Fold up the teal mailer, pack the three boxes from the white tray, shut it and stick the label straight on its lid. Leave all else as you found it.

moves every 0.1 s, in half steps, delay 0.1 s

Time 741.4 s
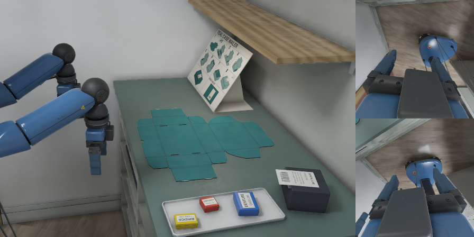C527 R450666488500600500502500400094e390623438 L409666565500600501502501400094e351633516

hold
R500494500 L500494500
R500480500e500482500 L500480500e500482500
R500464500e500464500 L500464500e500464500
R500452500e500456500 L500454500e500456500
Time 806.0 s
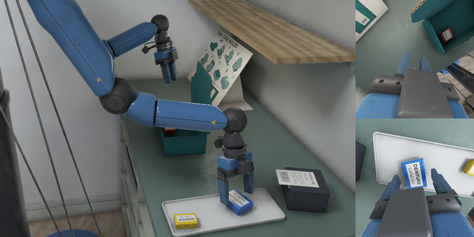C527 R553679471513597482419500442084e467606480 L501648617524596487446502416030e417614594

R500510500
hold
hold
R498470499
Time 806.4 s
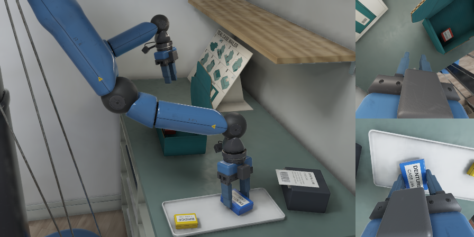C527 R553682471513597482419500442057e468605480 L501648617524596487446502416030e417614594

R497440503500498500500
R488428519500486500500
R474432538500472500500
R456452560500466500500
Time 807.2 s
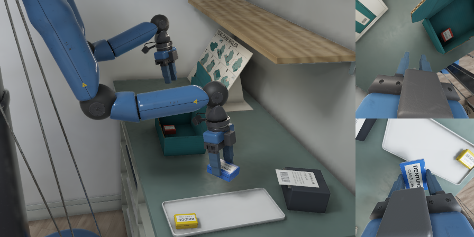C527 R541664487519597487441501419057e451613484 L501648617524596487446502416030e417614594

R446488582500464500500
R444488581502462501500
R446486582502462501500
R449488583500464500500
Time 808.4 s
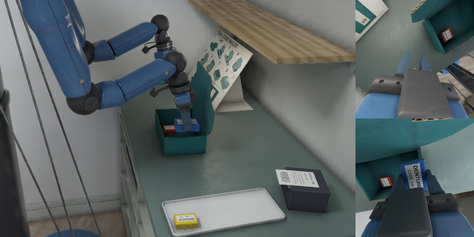C527 R516660547522598504518500402057e441614496 L501648617523596487446502416030e417614594

R495572536
R498580514
R499574502
R501558496
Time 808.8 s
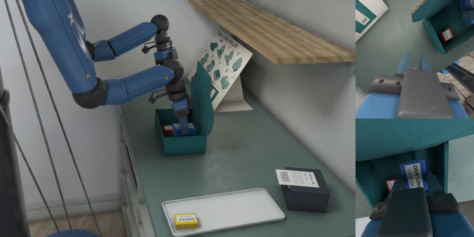C527 R515673557522598504519499402057e443613500 L501648618524596487446502416030e417614594

R501540496501500498513
R498520499
hold
hold
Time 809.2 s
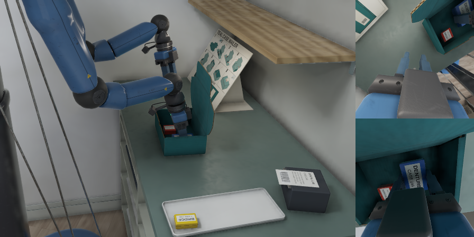C527 R515682557523597504519500402057e444613501 L501648617524596487446502416030e417614594

R501500498
hold
hold
hold
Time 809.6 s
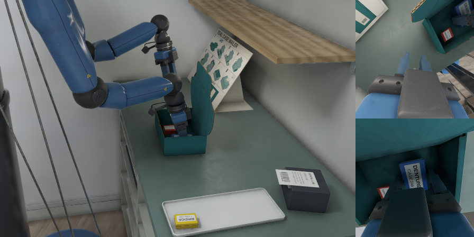C527 R515682557523597504519500402070e444613501 L501648617524596487446502416030e417614594

R500468500
R500436500
R499416496
R500412485
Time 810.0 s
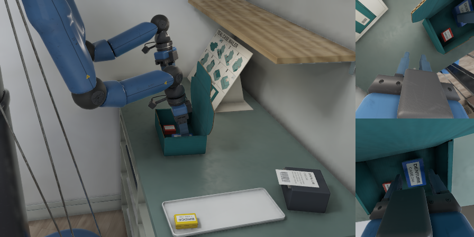C527 R515673557523597504519500402070e443613500 L501648617524596487446502416030e417614594

R504432453
R506460420499500502496
R507482402500500500500
R508492398
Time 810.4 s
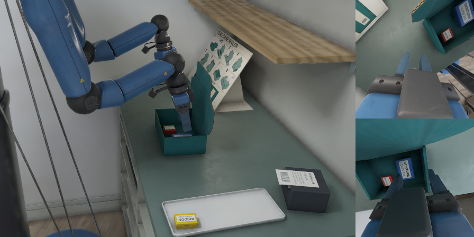C527 R516660544522597505519500402070e440615495 L501648618524596487446502416030e417614594

R506498397501502498500
R506502397499502496500
R504506399499502496500
R500510399499502496500
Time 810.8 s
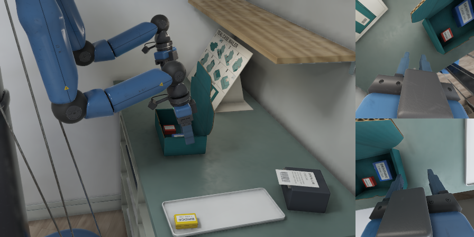C527 R517660521524597505518501402066e433617485 L501648617524596487446502416030e417614594

R500514399499502496500
R500516399499502496500
R500516399499502496500
R498514399499502496500
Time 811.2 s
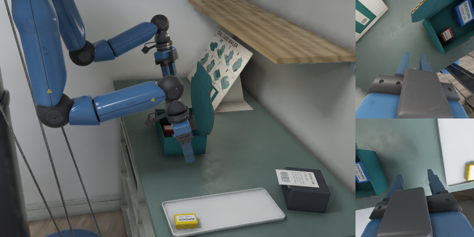C527 R517663499527596505517501401066e424618480 L501648617524596487446502416030e417614594

R499514401499502496500
R500516399499502496500
R500516399499502496500
R500514399499502496500
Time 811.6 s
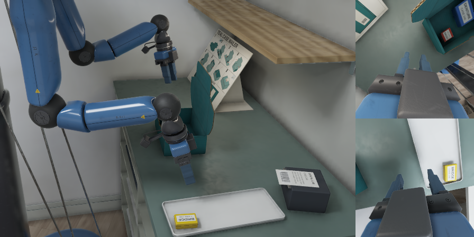C527 R517667476531595506516501401066e420618479 L501648617524596487446502416030e417614594

R499514401499502496500
R500514406499502496500
R500512418499504496500
R500508437499504496500
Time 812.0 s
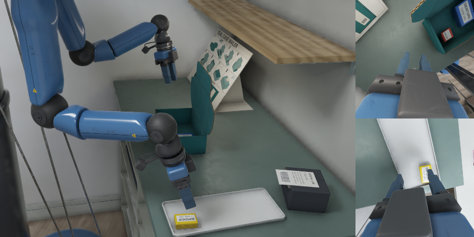C527 R517670455534594506515501401066e421618479 L501648617524596487446502416030e417614594

R500504465
hold
hold
hold
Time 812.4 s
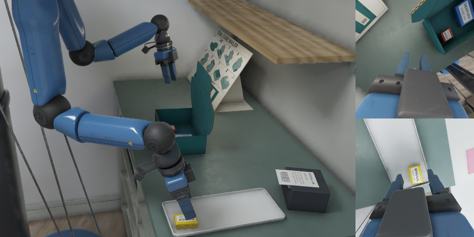C527 R517671449535593505513500401066e423618478 L501648617524596487446502416030e417614594

hold
R498518501500498500500
R498536501500496500500
R498540499
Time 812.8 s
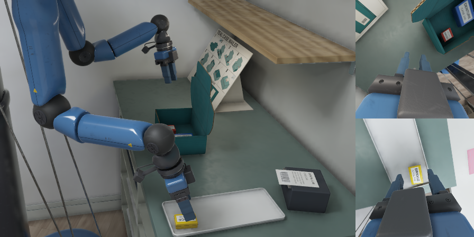C527 R516674449535593505514500401066e423618478 L501648617524596487446502416030e417614594

R500536500500498500469
R500530500
R500522500
R498510499
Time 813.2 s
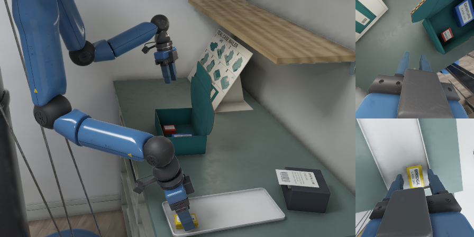C527 R517681449535593506516500401066e423618478 L501648617524596487446502416030e417614594

hold
hold
R500500500
hold
R500500500500500500495
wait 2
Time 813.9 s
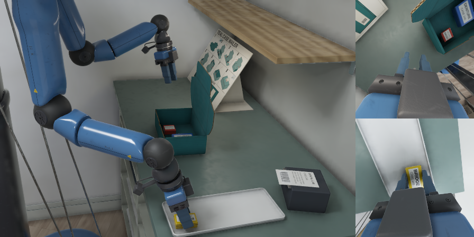C527 R516682449535593506516500401039e423618478 L501648617524596487446502416030e417614594

R500468500
R501436504
R501426530
R503434559
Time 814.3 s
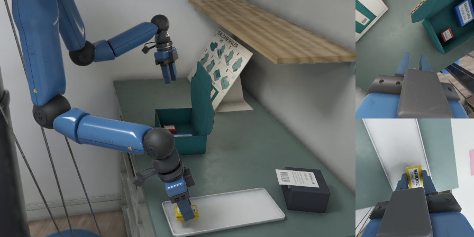C527 R516673450535593505516500401039e423618479 L501648617524596487446502416030e417614594

R503456585
R505478600
R507486605502498499500
R507490605
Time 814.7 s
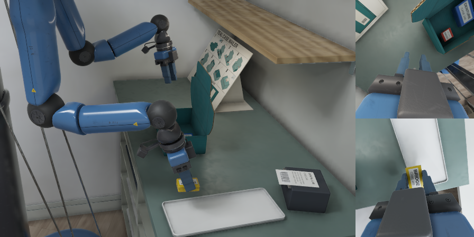C527 R517665470535593505516500401039e419618480 L501648617524596487446502416030e417614594

R506490604
R505488606500498500500
R505488606
R505488606502498501500
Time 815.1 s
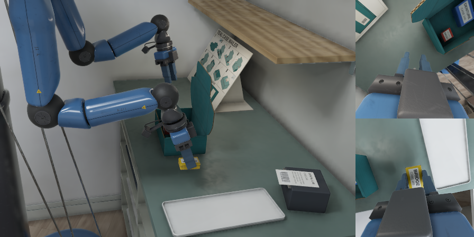C527 R519662493535593505517499401039e419618479 L501648617524596487446502416030e417614594

R505488606
R506488604
R505490606
R501494605500498500500
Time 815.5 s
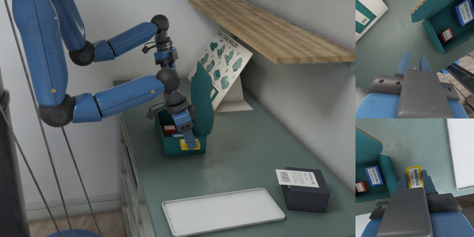C527 R520660516535593506517500401039e425618481 L501648617524596487446502416030e417614594

R497498606
R495498605502498501500
R493498605
R493500605
